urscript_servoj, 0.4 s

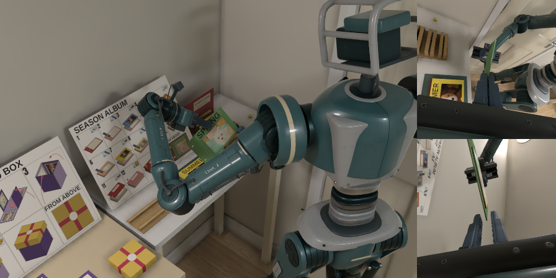R joints 49 -7 -108 58 -126 -76 33, 347 218 187, 6 68 73, -90 -27 33, 18. L joints -8 57 28 108 -60 100 -43, 332 333 241, 5 -84 -54, -90 -28 34, 1. Torso joints 473. Base. Camera -867 652 1155, 76 -20 -62, -26 -96 0
servoj([0.8486, -0.1150, -1.8933, 1.0166, -2.1954, -1.3237, 0.5748]) # right
rq_move(214) # right
servoj([-0.1457, 0.9922, 0.4958, 1.8837, -1.0484, 1.7400, -0.7479]) # left
rq_move(253) # left
set_torso([0.473])
set_base([0.000, 0.000, 0.0000])

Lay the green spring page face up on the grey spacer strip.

servoj([0.8612, -0.1276, -1.8820, 1.0294, -2.1843, -1.2967, 0.5666]) # right
rq_move(255) # left
